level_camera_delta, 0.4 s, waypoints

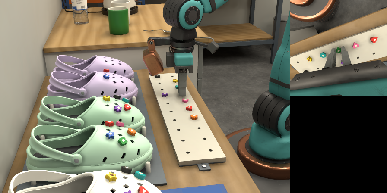R 93 423 966, 0 100 0, 0 0 -100, 17. Camera 446, -1 41 91, 100 3 0

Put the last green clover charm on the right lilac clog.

R469438488510499511483
